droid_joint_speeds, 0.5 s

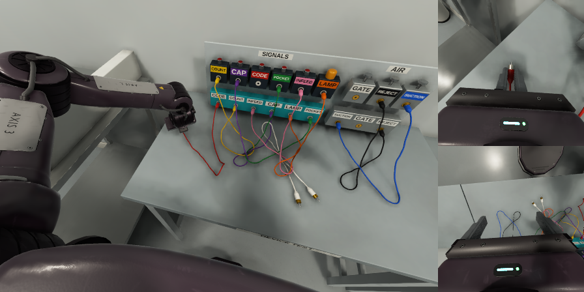R joints 12 146 5 111 -84 58 110, 345 -384 381, 0 0 -100, 0 100 0, 110. L joints 97 38 -125 86 -57 -32 -5, 628 320 22, 51 38 -77, 60 -80 0, 13. Torso joints 739. Base. Head 14 52. Camera 129 18 583, 60 15 -79, 24 -97 0

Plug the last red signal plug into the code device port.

[-0.01, 0.00, 0.00, 0.00, 0.00, 0.00, 0.00, 0.00, 0.39, 0.25, 0.17, 0.49, -0.37, 0.07, -0.03, 1.00, 0.000, 0.000, 0.000, 0.000, 0.00, 0.00]
